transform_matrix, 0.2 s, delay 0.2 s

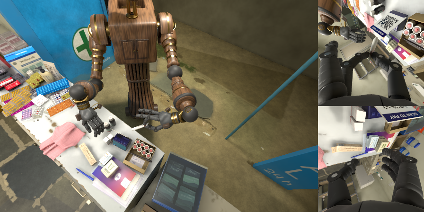R 703 -278 207, 58 12 -81, 41 81 42, 58, tips 0 -41 145, 23 35 147, 0 35 147, -23 35 147. L 738 14 286, -8 -89 -44, 51 34 -79, 2, tips 0 9 144, 23 -82 144, 0 -10 145, -23 -82 144. Camera 1048 -4 978, -51 12 -85, 15 99 5
right matrix: -0.701 0.413 0.581 0.703 0.575 0.810 0.117 -0.278 -0.423 0.416 -0.805 0.207; gripper: 0.058; thumb: 0.000 -0.041 0.145; index: 0.023 0.035 0.147; middle: 0.000 0.035 0.147; ring: -0.023 0.035 0.147
left matrix: -0.857 0.508 -0.084 0.738 0.292 0.345 -0.892 0.014 -0.425 -0.789 -0.444 0.286; gripper: 0.002; thumb: 0.000 0.009 0.144; index: 0.023 -0.082 0.144; middle: 0.000 -0.010 0.145; ring: -0.023 -0.082 0.144

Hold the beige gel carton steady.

right matrix: -0.343 0.792 0.506 0.733 0.922 0.388 0.019 -0.316 -0.181 0.472 -0.863 0.181; gripper: 0.052; thumb: 0.000 -0.036 0.145; index: 0.023 0.033 0.146; middle: 0.000 0.033 0.146; ring: -0.023 0.033 0.146
left matrix: -0.875 0.483 -0.020 0.752 0.194 0.313 -0.930 0.061 -0.443 -0.818 -0.368 0.307; gripper: 0.000; thumb: 0.000 -0.001 0.139; middle: 0.000 0.004 0.139
